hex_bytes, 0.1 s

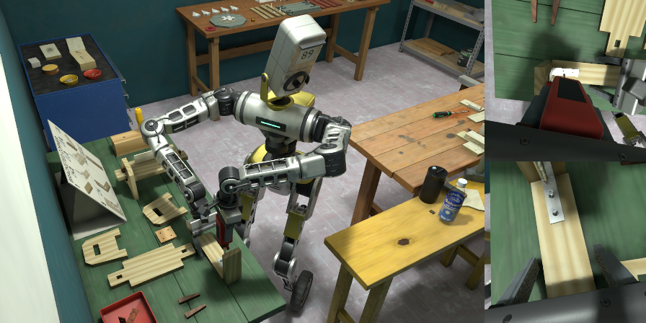R -91 1149 949, 28 84 -47, -86 0 -51, 78. L -41 974 868, -8 100 -3, -40 -1 92, 42. Base. Camera 1988, 1 63 78, 100 -1 0

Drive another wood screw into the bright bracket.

8008008008008008004B7800800800800800800B60800800800
